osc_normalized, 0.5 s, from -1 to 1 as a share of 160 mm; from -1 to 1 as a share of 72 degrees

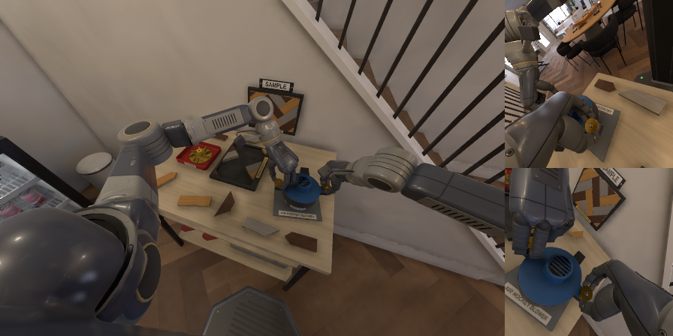R 501 -89 112, -1 0 -100, 94 33 0, 22, tips 15 28 124, 24 65 126, 6 64 125, -10 43 56, -22 41 51. L 468 65 113, 0 -1 -100, 42 91 -1, 22, tips 16 -28 124, 24 -65 126, 6 -65 125, -10 -42 56, -22 -42 51. Base. Head 20 47. Camera 109 27 557, 64 23 -73, 34 -94 0

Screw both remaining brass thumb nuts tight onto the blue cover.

[0.001, 0.000, 0.002, 0.001, -0.008, -0.479, 0.84, -0.017, -0.081, 0.022, 0.006, 0.050, 0.013, 0.001, 0.032, 0.010, 0.000, 0.000, 0.000, 0.000, 0.000, 0.000, 0.005, 0.003, 0.000, 0.000, -0.004, -0.477, 0.84, -0.002, 0.074, 0.022, 0.007, -0.044, 0.011, 0.000, -0.029, 0.009, 0.000, 0.000, 0.000, 0.000, 0.000, 0.000, 0.000, 0.000, 0.000, 0.000, 0.000]
